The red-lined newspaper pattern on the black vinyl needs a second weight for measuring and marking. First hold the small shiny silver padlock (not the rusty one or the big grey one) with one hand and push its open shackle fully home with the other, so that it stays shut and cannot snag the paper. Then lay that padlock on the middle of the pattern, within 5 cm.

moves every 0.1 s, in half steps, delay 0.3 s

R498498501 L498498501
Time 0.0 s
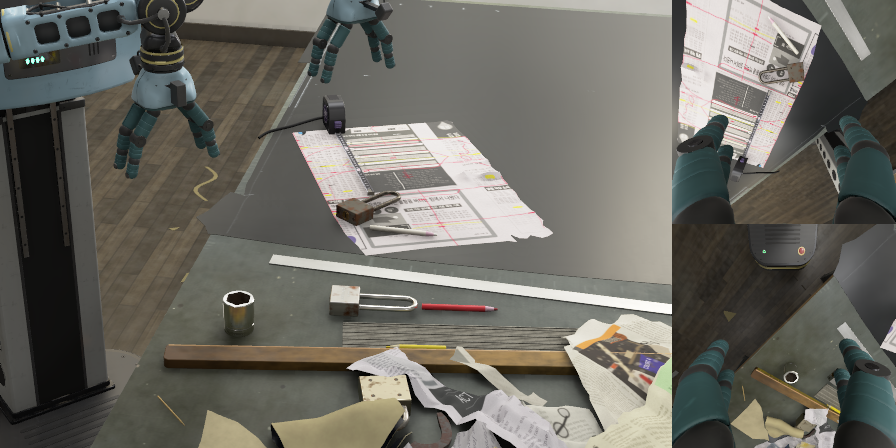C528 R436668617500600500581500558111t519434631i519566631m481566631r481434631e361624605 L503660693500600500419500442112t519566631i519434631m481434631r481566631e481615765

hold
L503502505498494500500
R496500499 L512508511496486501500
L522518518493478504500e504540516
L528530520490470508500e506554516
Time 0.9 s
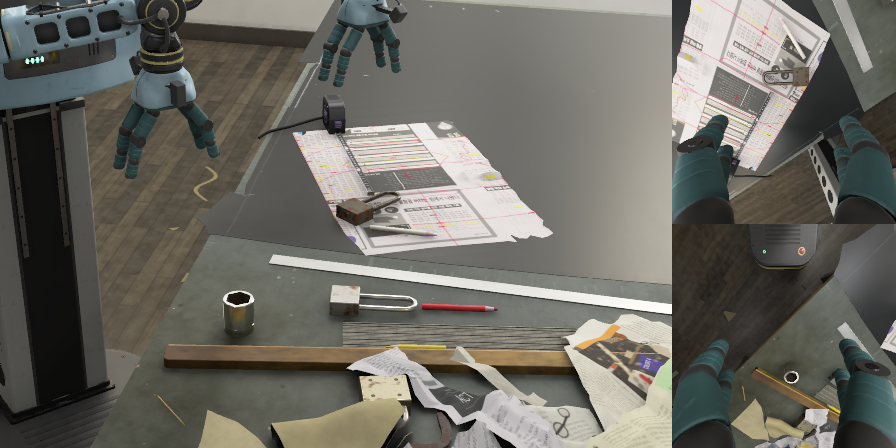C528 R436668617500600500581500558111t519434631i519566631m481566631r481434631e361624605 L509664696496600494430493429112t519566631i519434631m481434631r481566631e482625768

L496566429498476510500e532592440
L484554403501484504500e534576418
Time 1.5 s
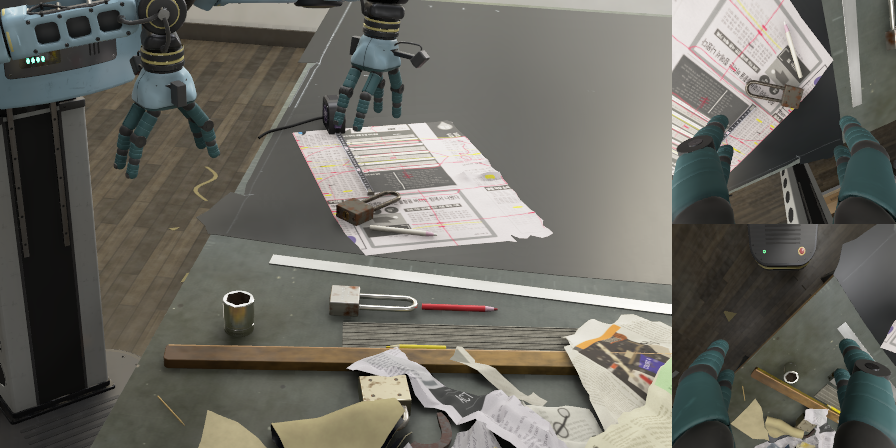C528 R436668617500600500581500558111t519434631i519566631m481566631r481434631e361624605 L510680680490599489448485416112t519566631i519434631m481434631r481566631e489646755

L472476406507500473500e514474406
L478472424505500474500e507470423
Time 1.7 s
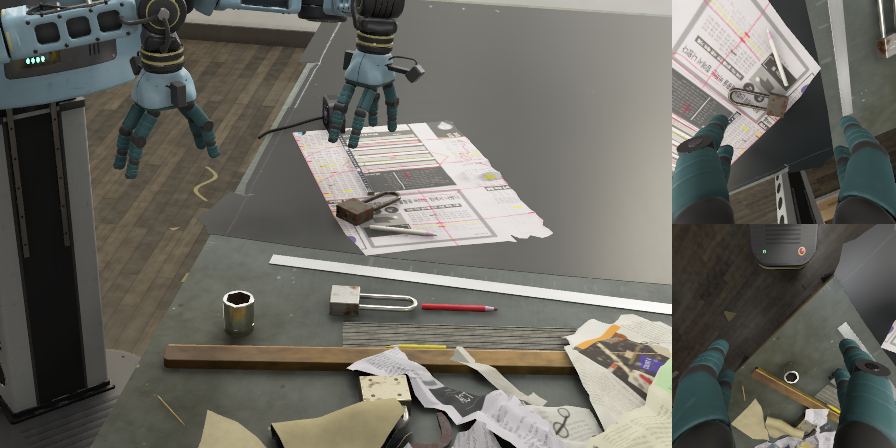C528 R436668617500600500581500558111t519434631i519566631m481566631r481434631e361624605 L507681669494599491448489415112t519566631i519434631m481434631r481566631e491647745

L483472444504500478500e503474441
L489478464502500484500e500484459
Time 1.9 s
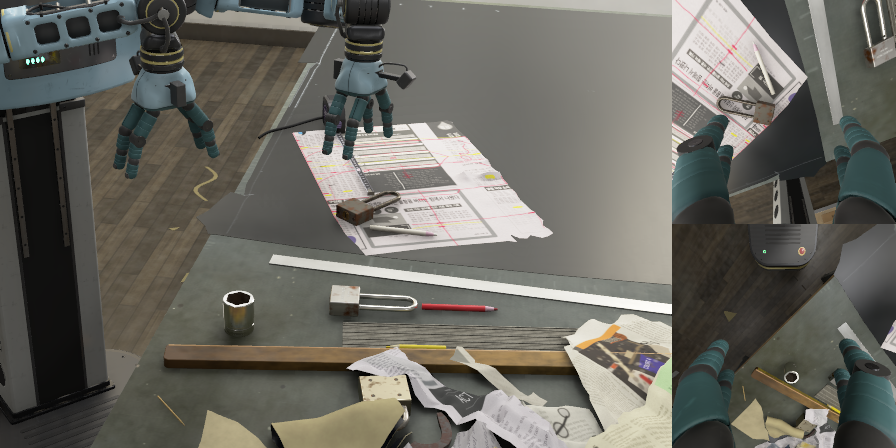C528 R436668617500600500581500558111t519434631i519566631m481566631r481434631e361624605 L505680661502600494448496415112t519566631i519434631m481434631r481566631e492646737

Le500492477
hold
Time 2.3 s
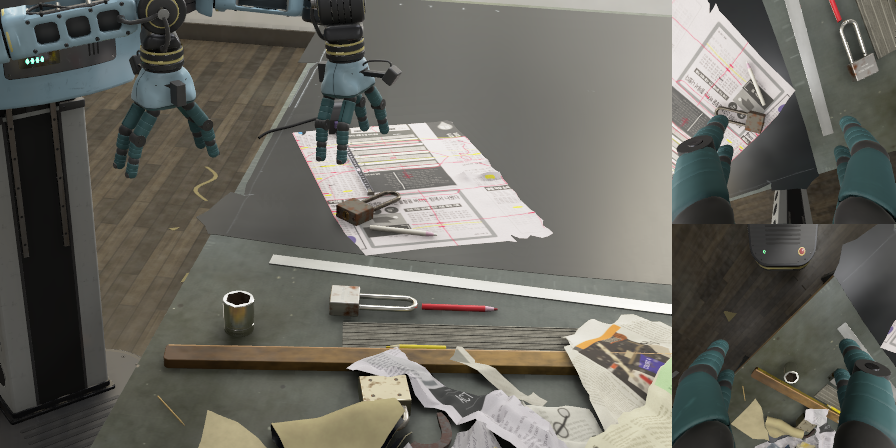C528 R436668617500600500581500558111t519434631i519566631m481566631r481434631e361624605 L504676653512599496448503415112t519566631i519434631m481434631r481566631e493642729

hold
hold
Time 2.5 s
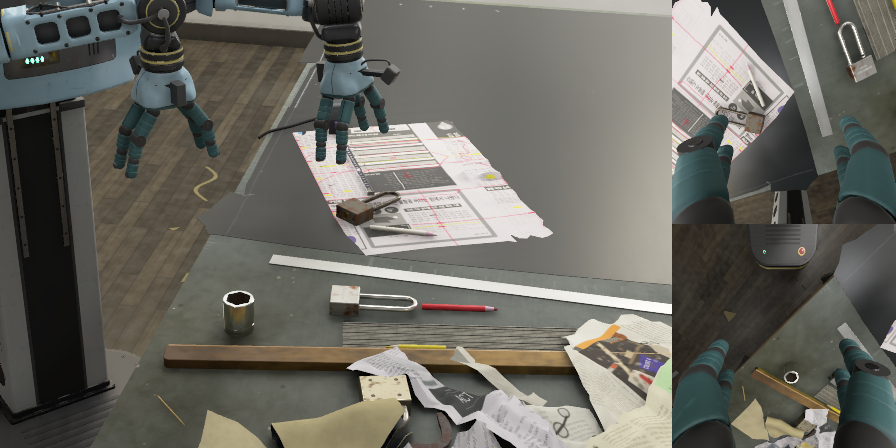C528 R436668617500600500581500558111t519434631i519566631m481566631r481434631e361624605 L504676653512599496448503415112t519566631i519434631m481434631r481566631e493642729

L496498501
hold
L496496501
hold
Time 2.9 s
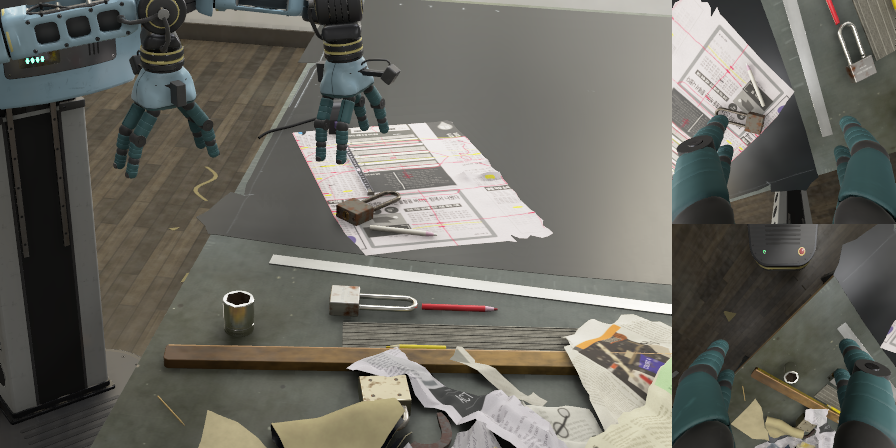C528 R436668617500600500581500558111t519434631i519566631m481566631r481434631e361624605 L504676653512599496448503415112t519566631i519434631m481434631r481566631e493642729

L496498501
hold
hold
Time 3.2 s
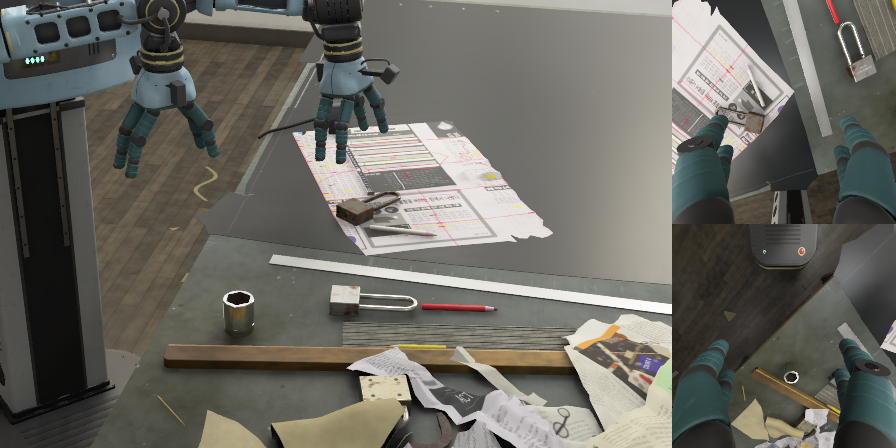C528 R436668617500600500581500558111t519434631i519566631m481566631r481434631e361624605 L503676653512599496448503415112t519566631i519434631m481434631r481566631e493642729

L497500489500498498500t500490500i500510500m500510500r500490500
L496502474499492496500t500488500i500512500m500512500r500488500
L496506445498484493500t500489500i500511500m500511500r500489500
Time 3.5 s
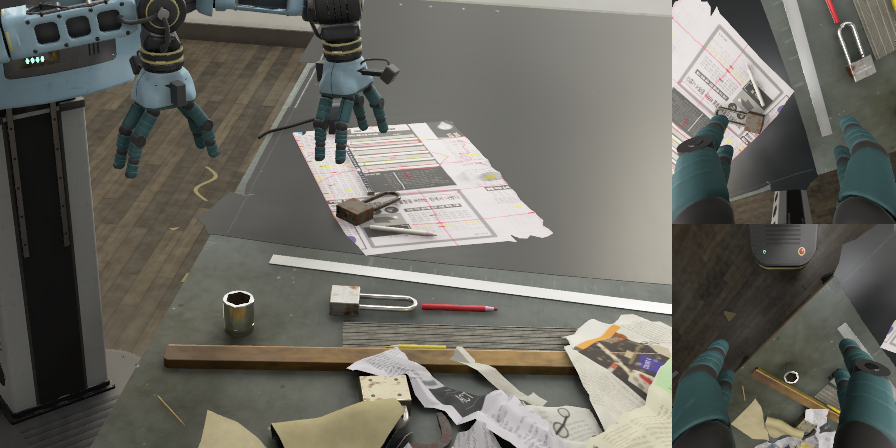C528 R436668617500600500581500558111t519434631i519566631m481566631r481434631e361624605 L503676653512599496448503415112t519566631i519434631m481434631r481566631e493642729

L494510418496476493500t500489500i500511500m500511500r500489500
L495516389494470490500t500489500i500511500m500511500r500489500
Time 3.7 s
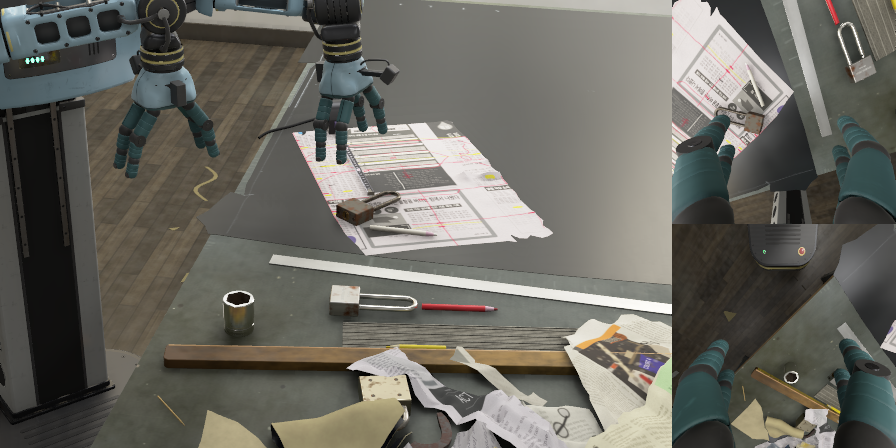C528 R436668617500600500581500558111t519434631i519566631m481566631r481434631e361624605 L503676651513599496449503414101t519558632i519441632m481441632r481559632e493642727

L494518372493464488500t500490500i500511500m500511500r500489500
L492520364491462485500t500498500i500505500m500505500r500495500
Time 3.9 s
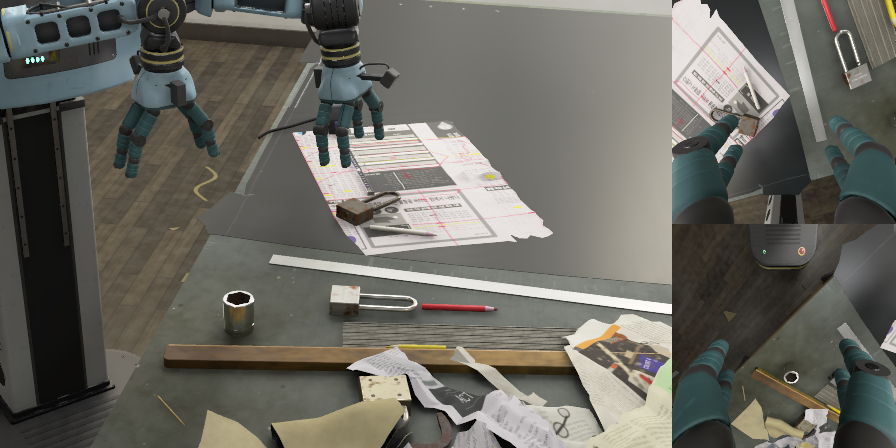C528 R436668617500600500581500558111t519434631i519566631m481566631r481434631e361624605 L503677645515599496455503411090t519552631i519447631m481447631r481553631e492642721

L492520362491460485500t500488499i500519499m500519499r500481499
L492518370491464485500t500497500i500504500m500504500r500496500
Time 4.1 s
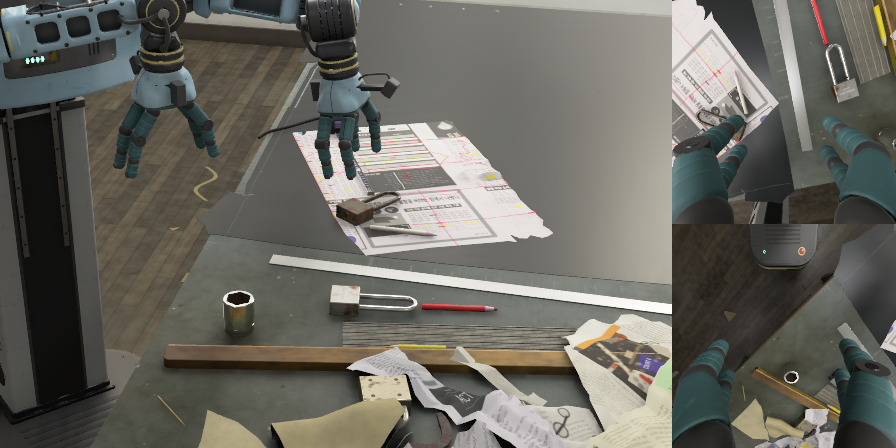C528 R436668617500600500581500558111t519434631i519566631m481566631r481434631e361624605 L503679635518598497464503407075t519545631i519454631m481454631r481546632e489642711

L494516385493468488500t500486499i500519498m500519498r500481498
L495510414493476488500t500504500i500494500m500494500r500506500
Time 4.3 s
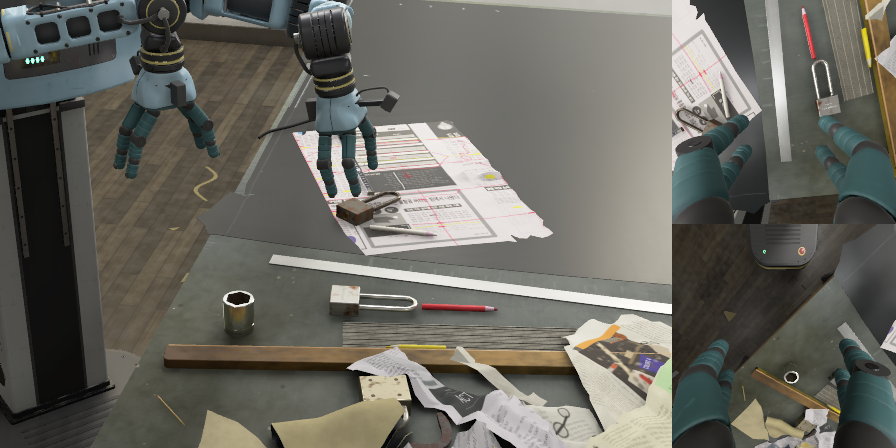C528 R436668617500600500581500558111t519434631i519566631m481566631r481434631e361624605 L503681623522598497475503403068t519542631i519458632m481458632r481542632e484642699

L496506443494482490500
L497502472i500490500m500490500r500510500
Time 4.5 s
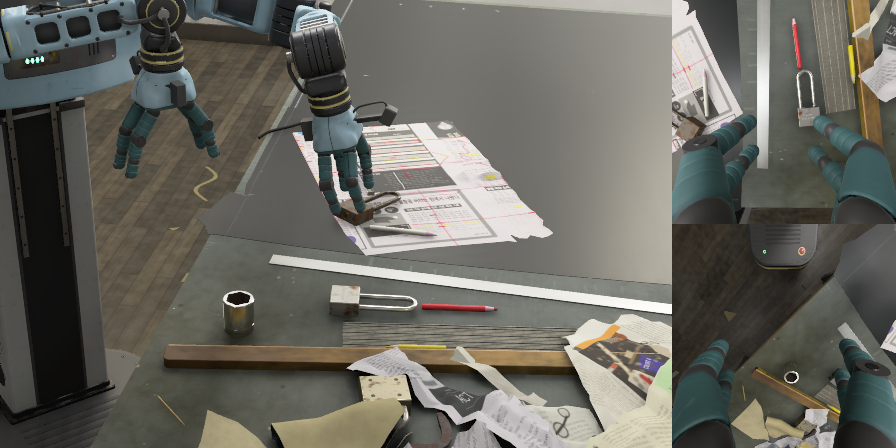C528 R436668617500600500581500558111t519434631i519566631m481566631r481434631e361624605 L503682612525597498486502401056t519537631i519465631m481465631r481535631e477640688

hold
L498498500
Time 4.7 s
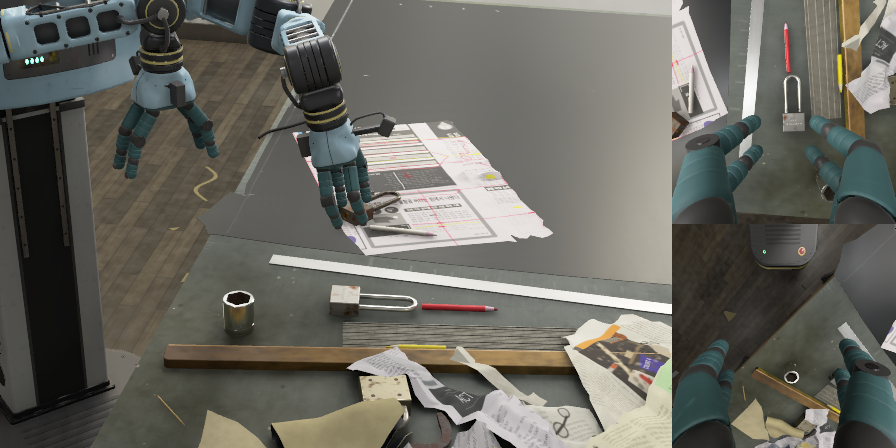C528 R436668616500600500581500558111t519434631i519566631m481566631r481434631e361624605 L503683606528596499492501400060t519539631i519463631m481463631r481537631e470638681

hold
hold
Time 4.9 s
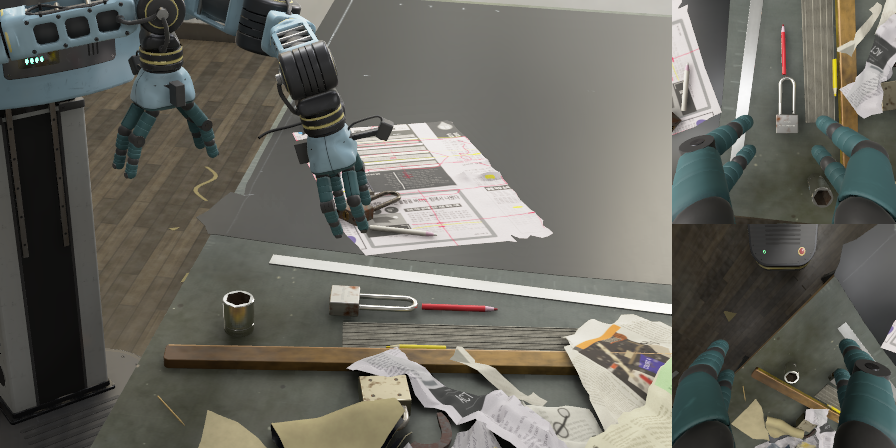C528 R436668617500600500581500558111t519434631i519566631m481566631r481434631e361624605 L503683604529596499494501400067t519542631i519459631m481459631r481541631e468638680

hold
hold
hold
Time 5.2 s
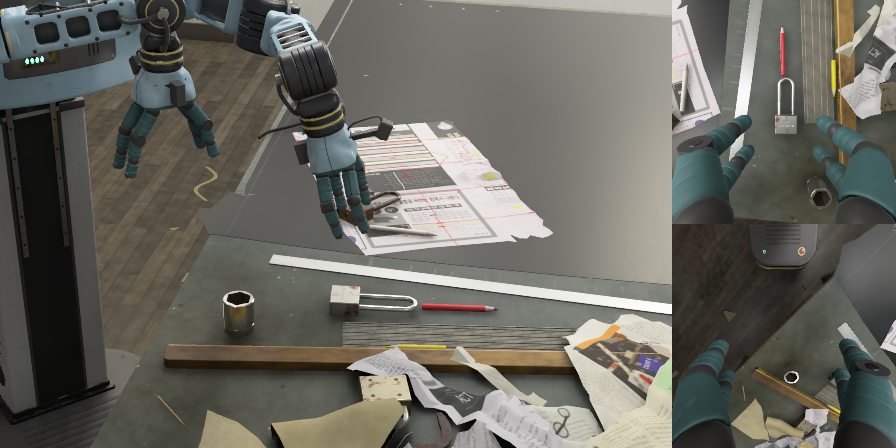C528 R436668617500600500581500558111t519434631i519566631m481566631r481434631e361624605 L503683604529596498493500400067t519542631i519458631m481458631r481542631e468638680

L499498506
hold
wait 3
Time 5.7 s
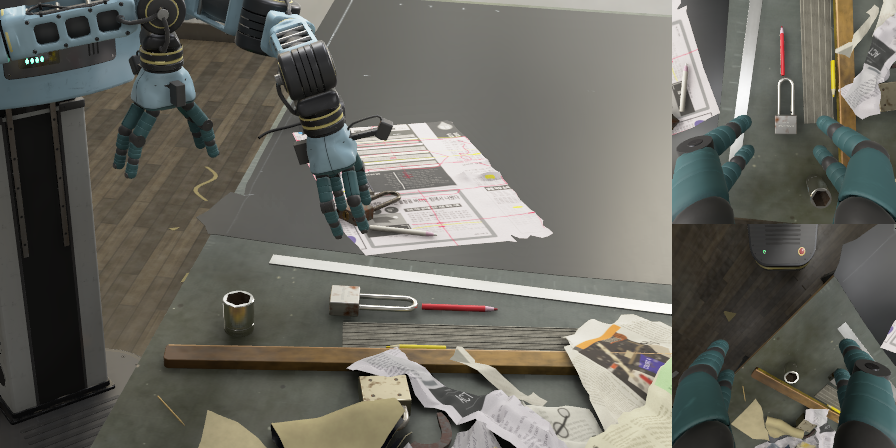C528 R436668617500600500581500558111t519434631i519566631m481566631r481434631e361624605 L503683604529596498493500400067t519542631i519458631m481458631r481542631e469638680

R498504501 L495504503
R498516501e502518500 L497516503e495516495
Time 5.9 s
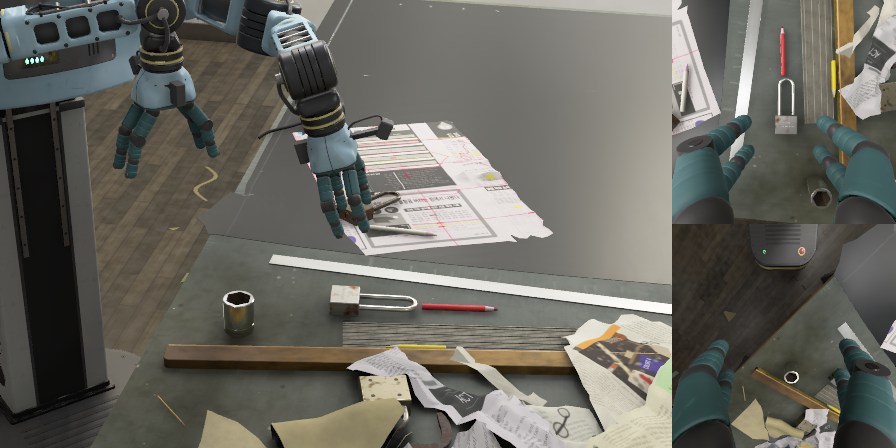C528 R436668617500600500581500558111t519434631i519566631m481566631r481434631e361624605 L503683605529596498493500400067t519542631i519458631m481458631r481542631e469638680

R498534501e502536500 L497532503e495532495
R498550501e502550500 L497550503e495548495
R500560500e502558500 L498558501e495554497
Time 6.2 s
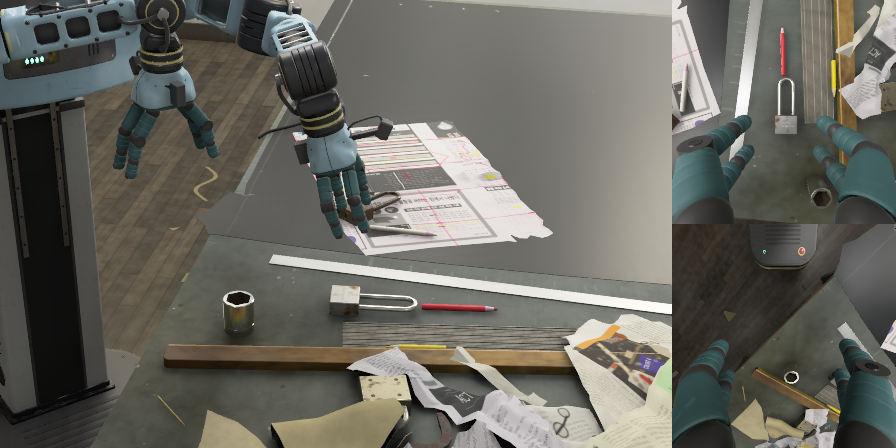C528 R436669617500600500581500558111t519434631i519566631m481566631r481434631e361625605 L503684605529596498493500400067t519542631i519458631m481458631r481542631e469639680

R500558502e502558500 L498558501e495556497
R498556501e502556500 L497556503e495554497
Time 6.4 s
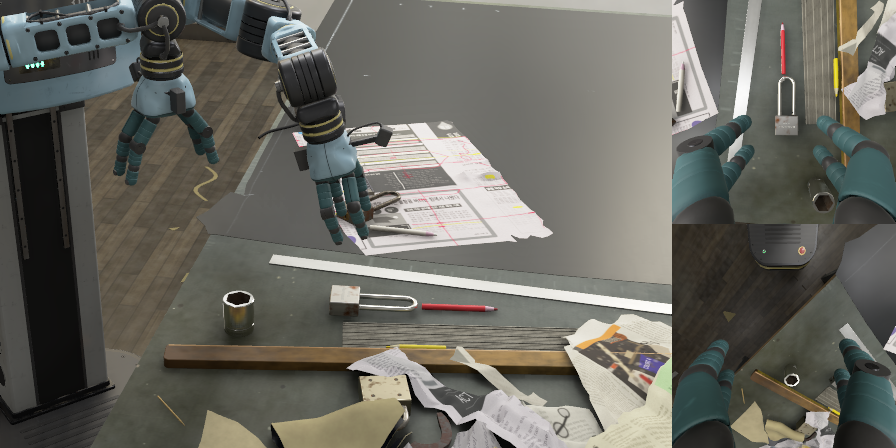C528 R436673617500600500581500558111t519434631i519566631m481566631r481434631e361629605 L503688605529596498493500400067t519542631i519458631m481458631r481542631e469643680

R498550501e502554500 L497550503e495552497
R498546501e502550500 L497546503e495550497
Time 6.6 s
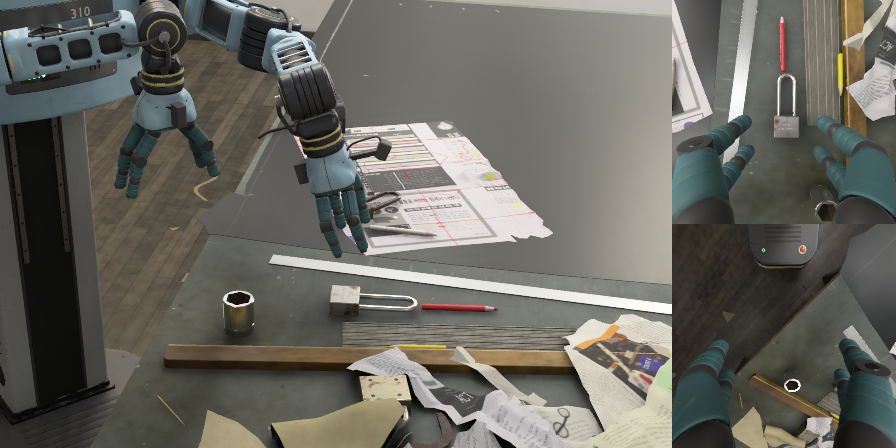C528 R436678617500600500581500558111t519434631i519566631m481566631r481434631e361634605 L503694604529596498493500400067t519542631i519458631m481458631r481542631e469648680

R498536501e501544502 L497536503e495544495
R498522501e503532503 L497522503e493530494
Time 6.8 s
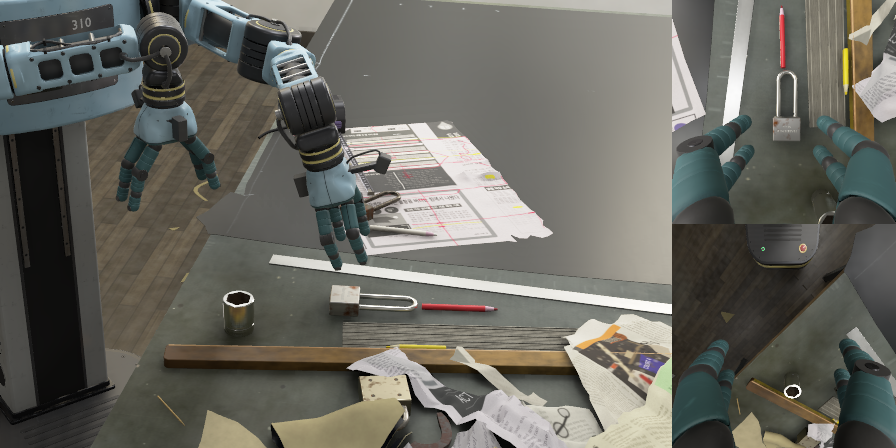C528 R436683617500600500581500558111t519434631i519566631m481566631r481434631e361638605 L503698605529596498493500400067t519542631i519458631m481458631r481542631e469652680

hold
hold
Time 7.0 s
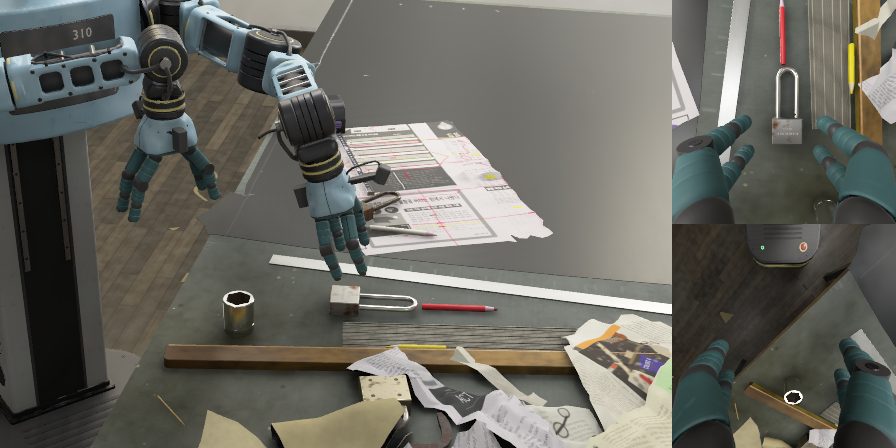C528 R436686617500600500581500558111t519434631i519566631m481566631r481434631e361642605 L503702604529596498493500400067t519542631i519458631m481458631r481542631e469656680

hold
hold
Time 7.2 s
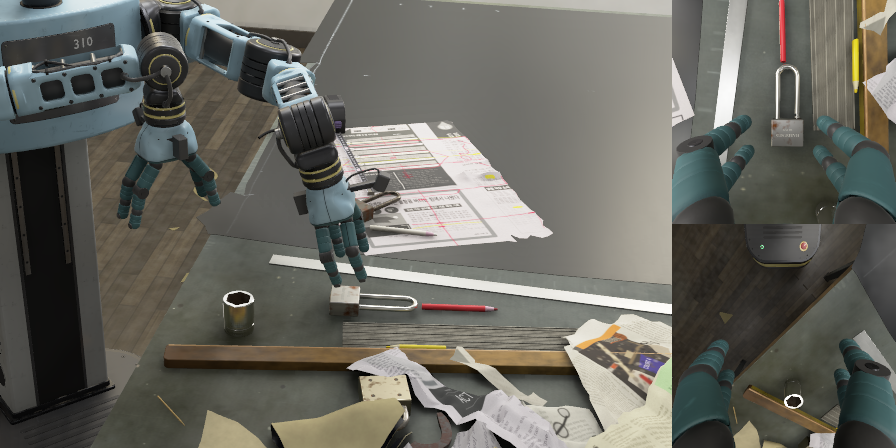C528 R436688617500600500581500558111t519434631i519566631m481566631r481434631e361644605 L503703605529596498493500400067t519542631i519458631m481458631r481542631e469658680

hold
L498506501500500502500
L494516500
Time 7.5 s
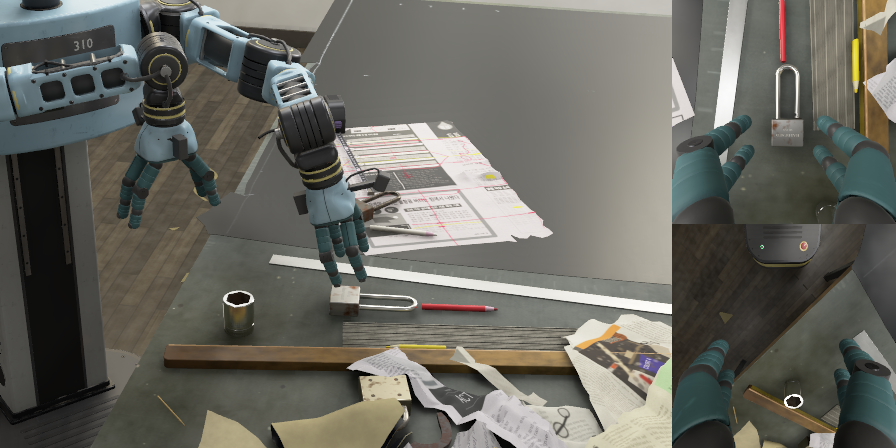C528 R436688617500600500581500558111t519434631i519566631m481566631r481434631e361644605 L503703605529596498493500400067t519542631i519458631m481458631r481542631e469658680

L490530499499500504500
L488542497501500504500
L488548497501502504500
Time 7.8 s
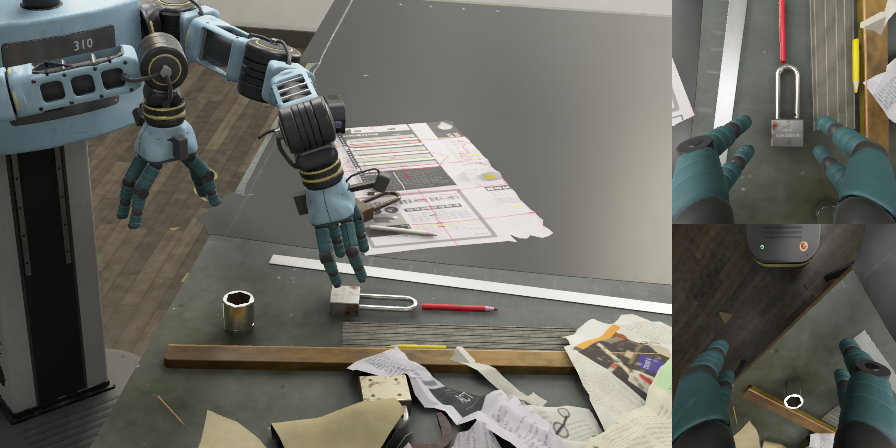C528 R436688617500600500581500558111t519434631i519566631m481566631r481434631e361644605 L503704604529596498493500400067t519542631i519458631m481458631r481542631e468659680

L490546498
L492540500
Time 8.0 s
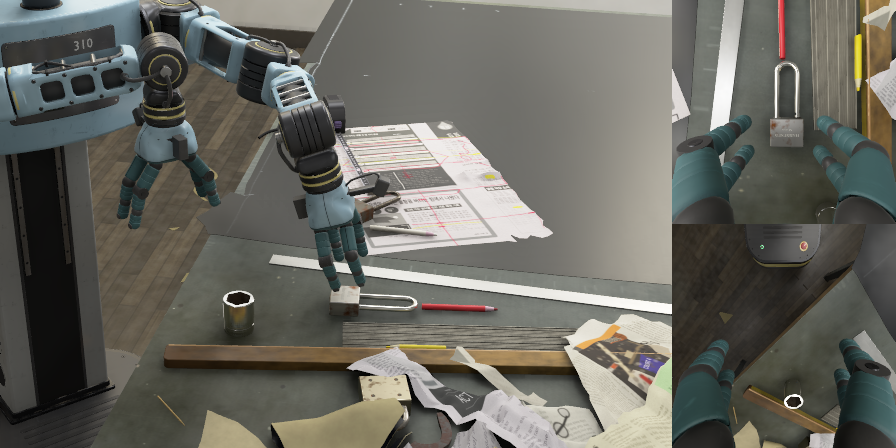C528 R436688617500600500581500558111t519434631i519566631m481566631r481434631e361644605 L502707604528596498493500400067t519542631i519458631m481458631r481542631e468660679

L495532503t500495500i500505500m500505500r500495500
L497522503
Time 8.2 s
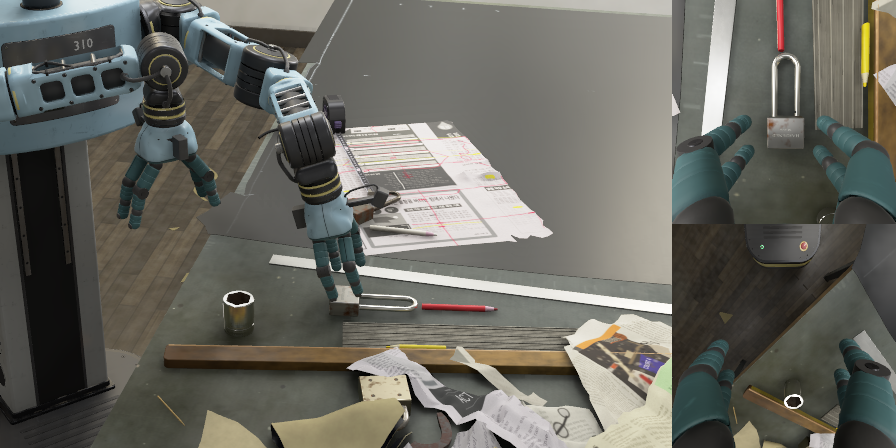C528 R436688617500600500581500558111t519434631i519566631m481566631r481434631e361644605 L501711604526596499493500400067t519542631i519458631m481458631r481542631e467662679

L499514504t500495500i500505500m500505500r500495500
Lt500495500i500505500m500505500r500495500
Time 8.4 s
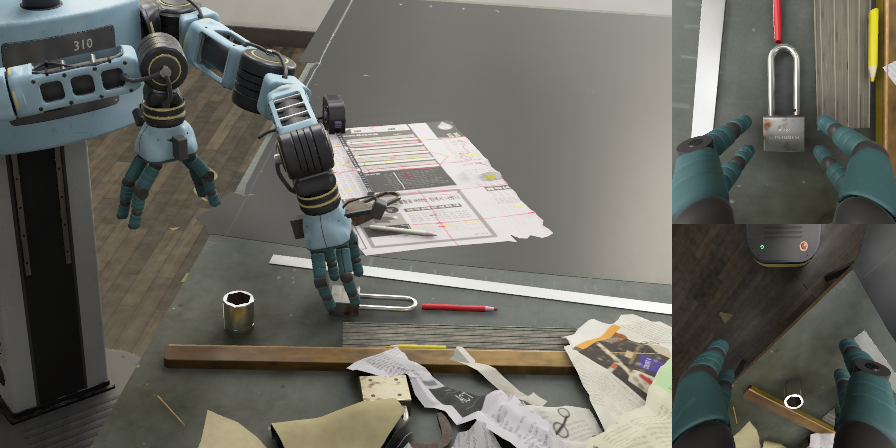C528 R436688617500600500581500558111t519434631i519566631m481566631r481434631e361644605 L501715603526597499493500400067t519542631i519458631m481458631r481542631e467663679

Lt500495500i500505500m500505500r500495500
Lt500495500i500505500m500505500r500495500
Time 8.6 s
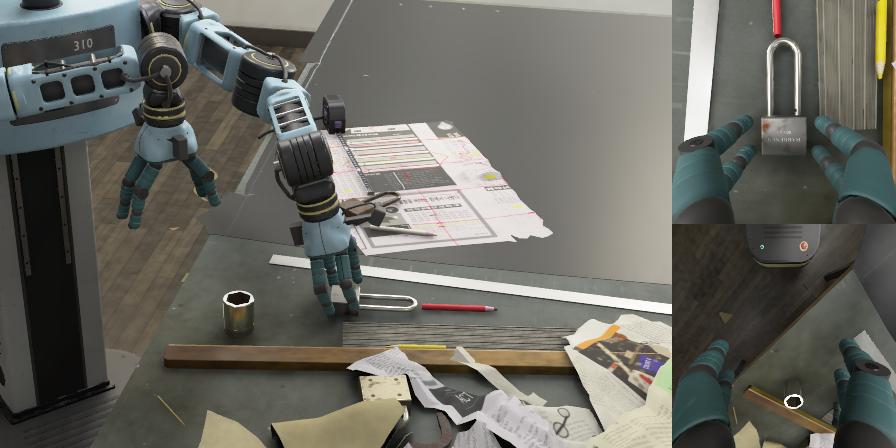C528 R436688617500600500581500558111t519434631i519566631m481566631r481434631e361644605 L501716603526596498493500400060t519538631i519462631m481462631r481538631e467664679

Lt500495500i500505500m500505500r500495500
Lt500495500i500505500m500505500r500495500
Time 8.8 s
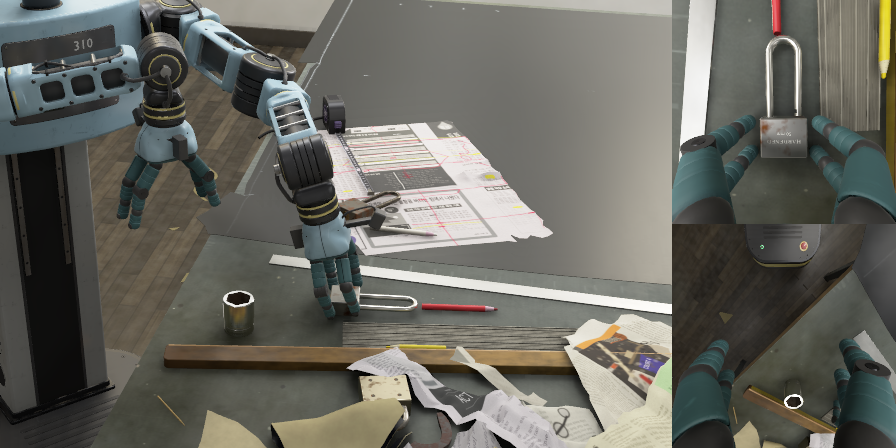C528 R436688617500600500581500558111t519434631i519566631m481566631r481434631e361644605 L501717603526596498493500400055t519535631i519464631m481464631r481536631e467664679

Lt500500499i500501500m500505500r500499500
Lt500494499i500509499m500509499r500491499
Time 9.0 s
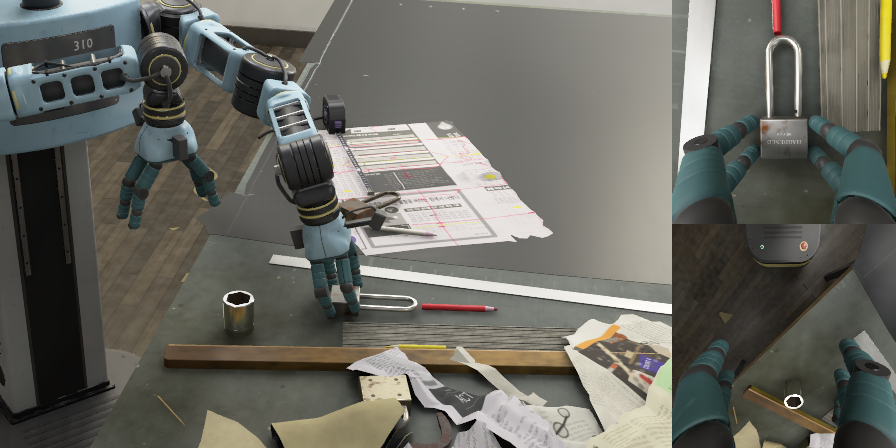C528 R436688617500600500581500558111t519434631i519566631m481566631r481434631e361644605 L501717603526596498492500400049t519532631i519467631m481467631r481533631e467664679

Lt500484496i500525493m500524493r500476493
Lt500474492i500538485m500537485r500462485
Lt500472490i500540482m500540482r500460482
L497498503
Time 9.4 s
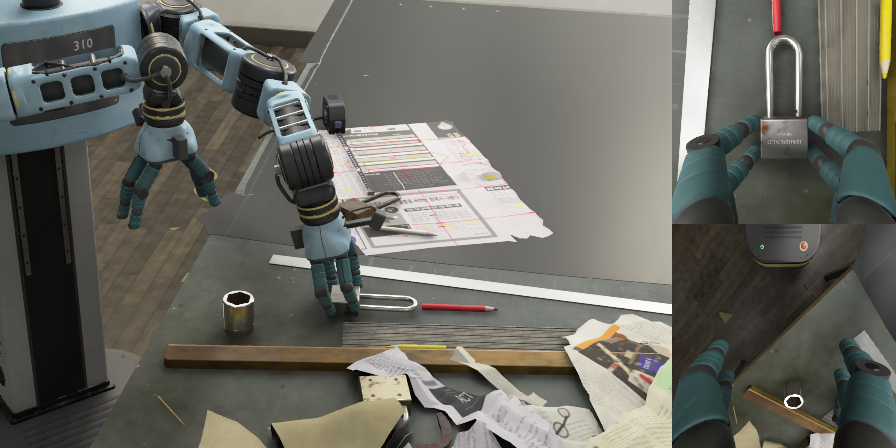C528 R436688617500600500581500558111t519434631i519566631m481566631r481434631e361644605 L501717603526596498492500400045t519530631i519470631m481470631r481531631e467664679

Lt500474491
Lr500461483
hold
R499498504500500498500t500512500i500488500m500488500r500512500 L497492503
R502498509503500495500 L497484503
R506498516509498490500t500511500i500489500m500489500r500511500 L496466507
R510498525514496485500t500510499i500490499m500490499r500510499 L494442515498502500500
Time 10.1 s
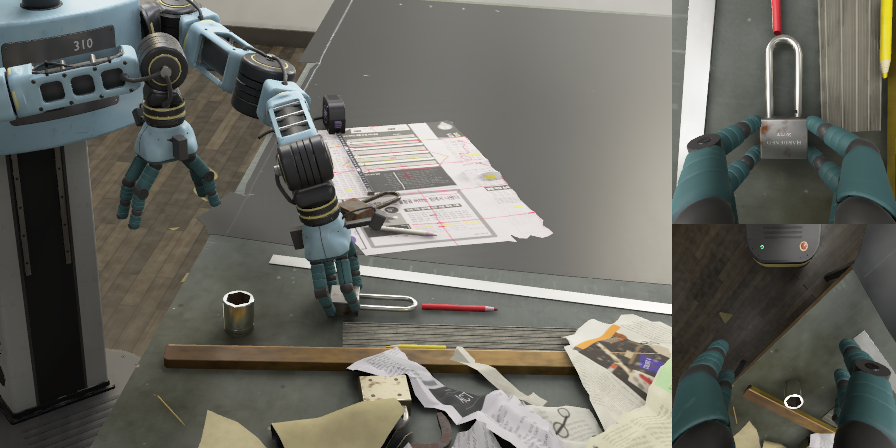C528 R436688617500600500581500558111t519435631i519565631m481565631r481435631e361644605 L501717603526596499492501400043t519529630i519470631m481470631r481530631e466664679

R514500533522494479500t500510500i500490500m500490500r500510500 L491424529498510500500
R519500540527492474500t500503500i500495500m500495500r500505500 L487412550496520499500
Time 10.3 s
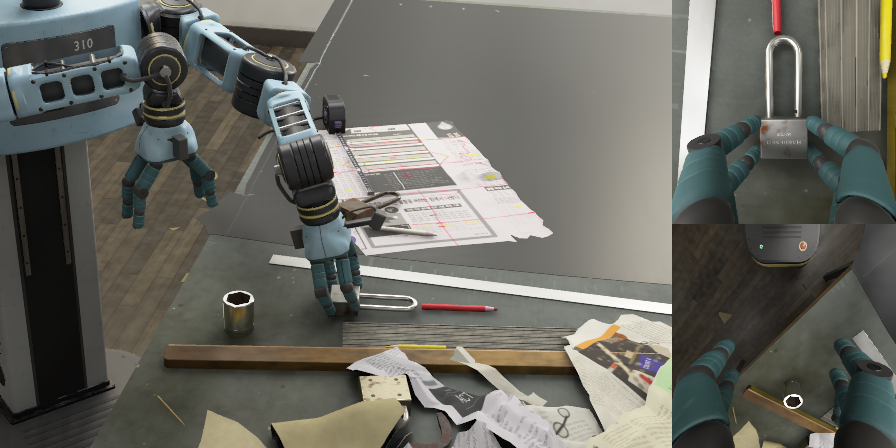C528 R437688617501600501581498558095t519445631i519556632m481556632r481444632e361645605 L501716603526597499493501400043t519529630i519470631m481470631r481530631e467663679

R522500545528490470500t500513500i500480500m500480500r500520500 L484418570494536499500
R523500547531490469500t500503500i500496500m500496500r500504500 L479436590492552498500
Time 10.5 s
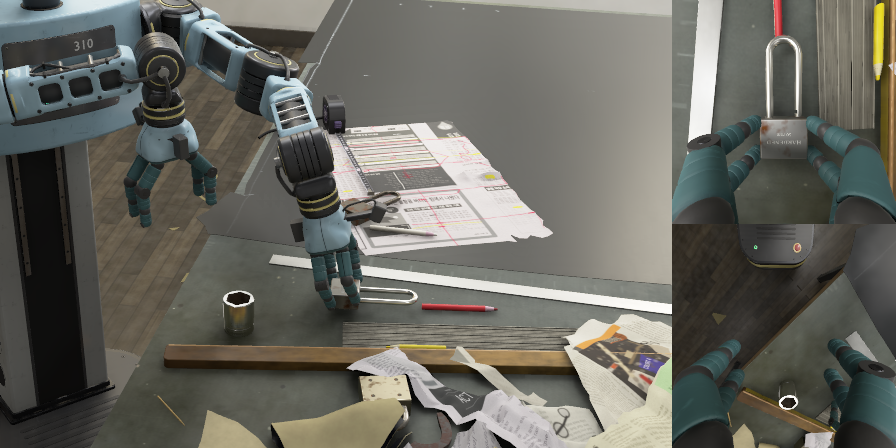C528 R438688619506600506580492559084t519450631i519551631m481551631r481449631e360647604 L500711604526596498492500400043t519529630i519470631m481470631r481530631e471662682

R522500549531492469500t500514499i500481498m500481498r500519498 L477460599493564496500
R523500547531492467500t500496499i500506499m500506499r500494499 L475478605493570496500
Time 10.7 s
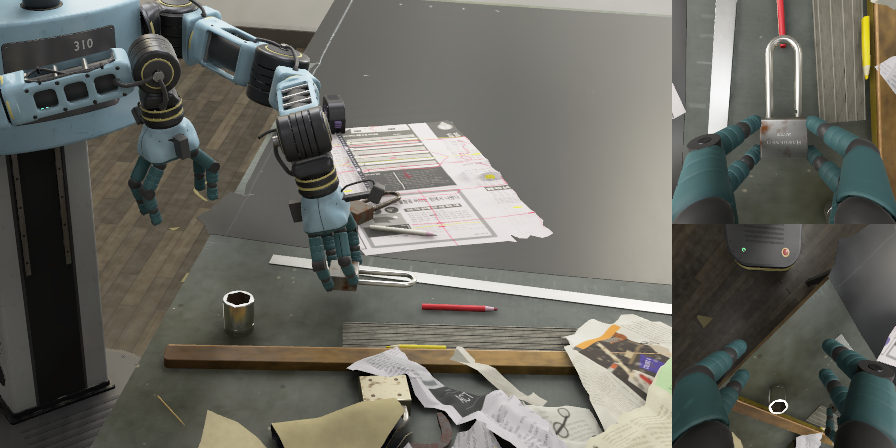C528 R440688623513598514578481560077t519453631i519547631m481547631r481453631e358650602 L499704608526596495485499401043t519529630i519470631m481470631r481530631e478661690

R521500547531492467500t500495500e480546491 L475488605493574496500
R521500547531490467500i500510500m500510500r500490500e481546493 L475492605493574496500
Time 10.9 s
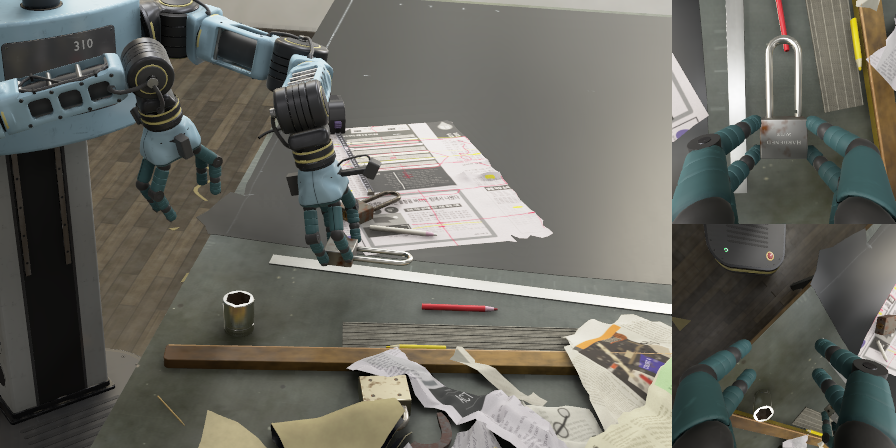C528 R442688627522595523573468560063t519460631i519539632m481539632r481461632e356653601 L498699616526596488470496405043t519529630i519470631m481470631r481530631e485661701

R521500547531490469500 L476494603491576496500
R523502547531490469500 L476494603491576496500
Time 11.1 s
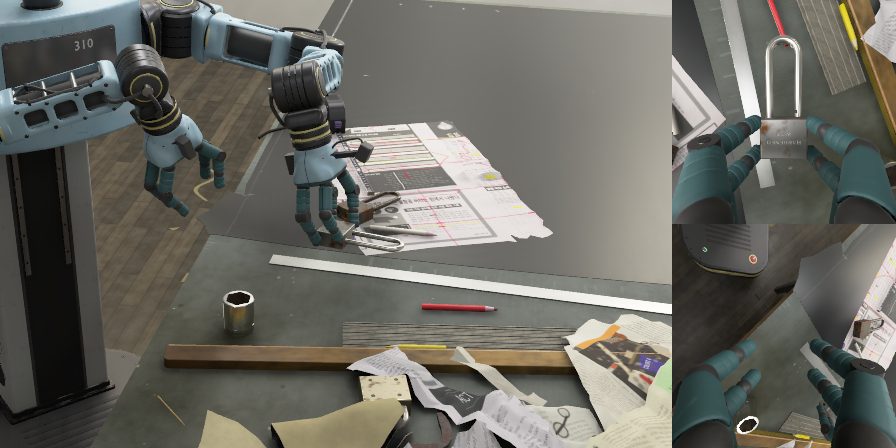C528 R445688632530590532569456558059t519461631i519536631m481536631r481464631e354657600 L496698624524595480450495413043t519529630i519470631m481470631r481530631e490663713

R523502547533492469500 L476494603491576496500
R523502545533492467500 L478494602491574496500
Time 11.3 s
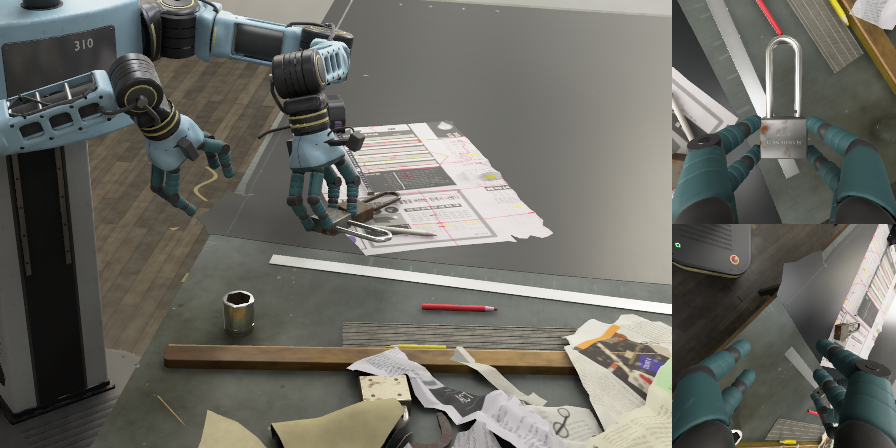C528 R447688636537583541562445555070t519456631i519543631m481543631r481457631e353661600 L494697633521594473432493427043t519529630i519470631m481470631r481530631e492663725

R523502545531492467500 L478492602491574496500
R523502547531492467500 L477492599491576496500
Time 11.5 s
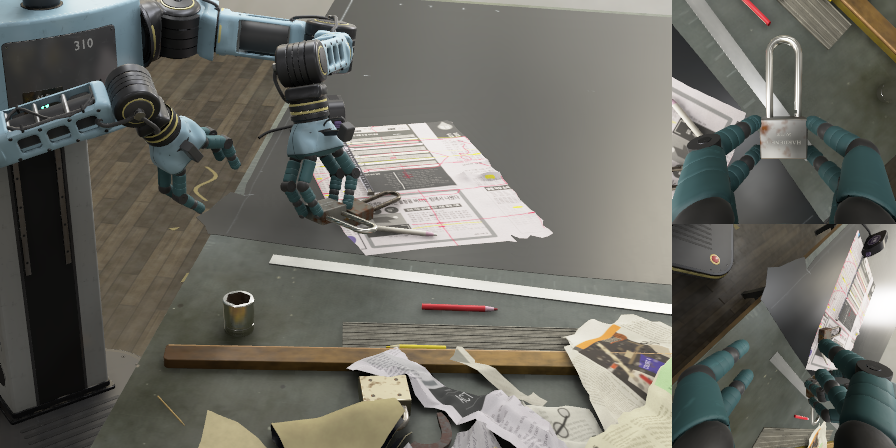C528 R449688640543575550555434552071t519456631i519544631m481544631r481456631e352666600 L492697642515593466418493444043t519529630i519470631m481470631r481530631e493663738

R524502550531492469500 L477492599491576496500
R528504553531492469500 L478492600491576496500
